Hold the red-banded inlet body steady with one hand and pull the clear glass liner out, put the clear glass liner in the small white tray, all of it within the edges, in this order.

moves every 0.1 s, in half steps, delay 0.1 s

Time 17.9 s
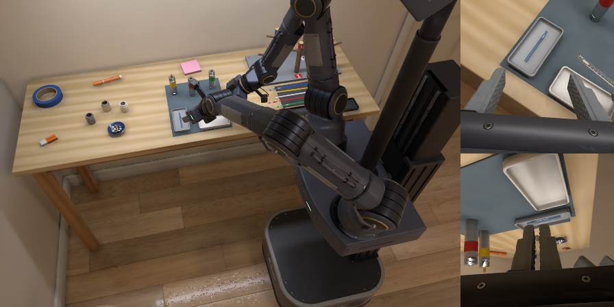C552 R484754498428570500499499400005e544638481 L462742480456574551575500566070e529667392

R509540492
R507524495
hold
hold
hold
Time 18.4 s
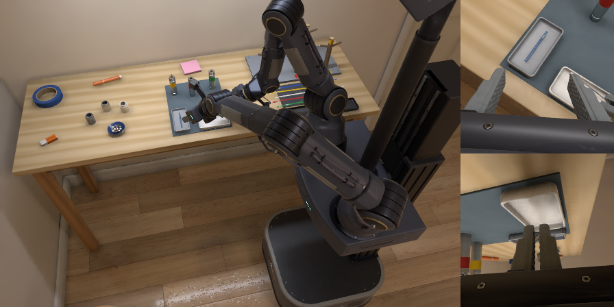C552 R485760497428569499501499400005e532644477 L462742481456574551575500566070e530667392

R500510500
R500524500
R500526500
R501520499
R503514500
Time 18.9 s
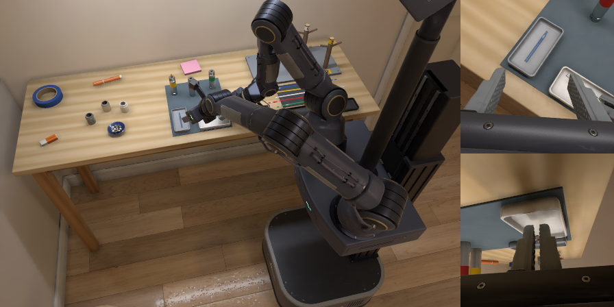C552 R485765497428569499501500400005e523649476 L462742481456574551575500566070e530667392

R503512500
hold
hold
R503498497501500499500
hold
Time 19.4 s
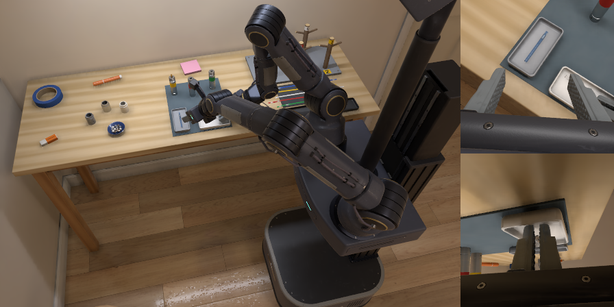C552 R485767497428569499501500400005e521651475 L462742481456574551575500566070e530667392

hold
R501500499500500500510
R501500499500500500509
hold
hold
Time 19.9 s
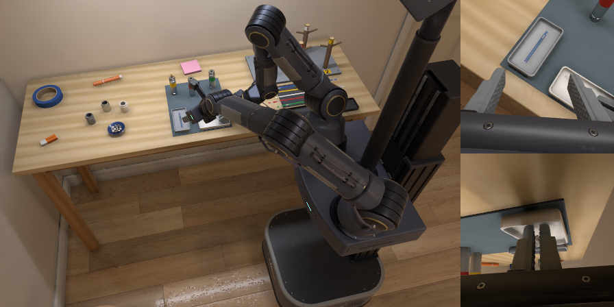C552 R485767497428569499501500400015e521652475 L462742481456574551575500566070e530667392

hold
hold
R503494500
R503480500
R504464498e551464503
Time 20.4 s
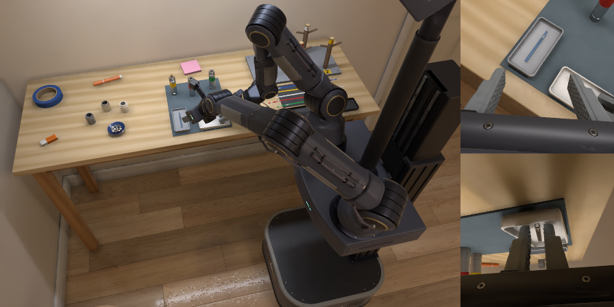C552 R485765497428569499501500400014e523649476 L462742481456574551575500566070e530667392

R510446498501500499500
R514440499501500496500
R514462499e598460552
Re550488552
R500498500e525498544
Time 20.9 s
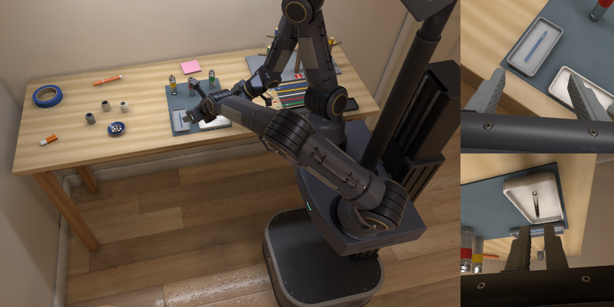C552 R487755497429571499501500400014e546638485 L462742481456574551575500566070e530667392

Re522500541
Re519502536
Re517504532
Re514504529
Re513504525
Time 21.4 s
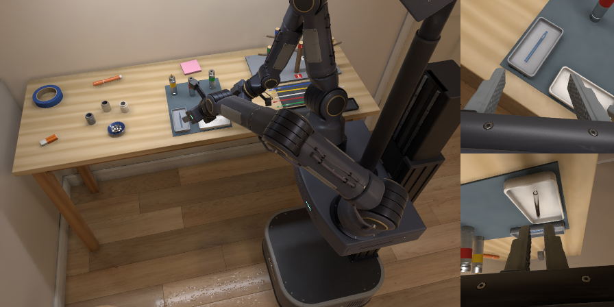C552 R487755497429571499501500400014e552639495 L462742481456574551575500566070e530667392

Re511504521
Re510504519
Re508504518
hold
Re507504517
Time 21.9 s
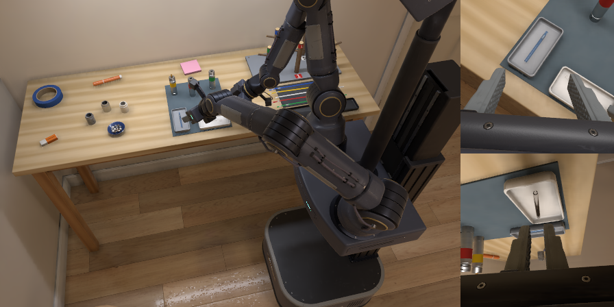C552 R487755497429571499501500400014e555640499 L462742481456574551575500566070e530667392

hold
Re508504515
R508480497500500494540
R523448501500500482540
R532428497500500473540
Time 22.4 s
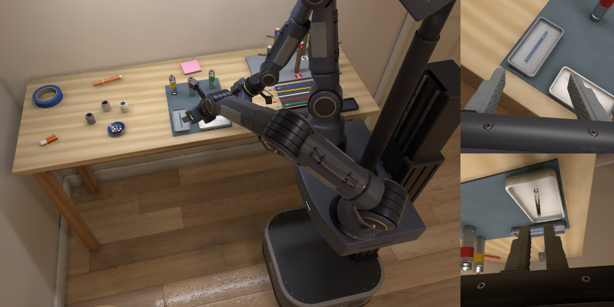C552 R489750498434575500501500400014e567638500 L462742481456574551575500566070e530667392

R534428495500500473540e605486460
R523448499502500480540e562494467
R510478498499500492533e523498486
hold
R503498500
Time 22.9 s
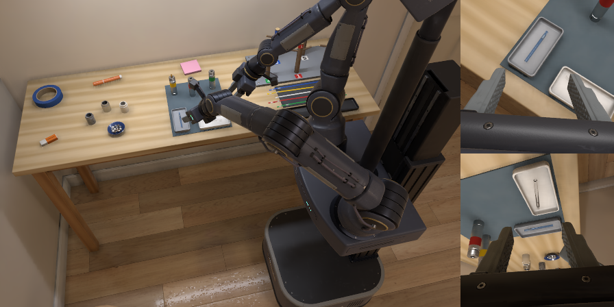C552 R494739497445584499501500400060e583636494 L462742481456574551575500566070e529667392

hold
hold
hold
hold
hold
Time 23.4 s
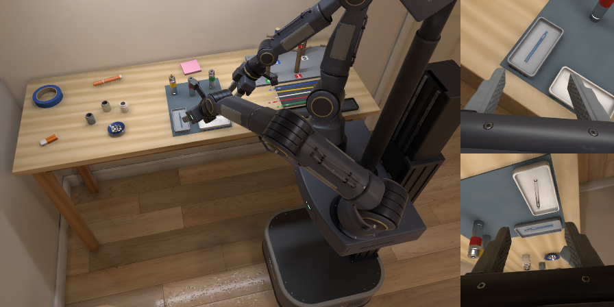C552 R494739497445584499501500400060e583636494 L462742481456574551575500566070e529667392

hold
hold
hold
hold
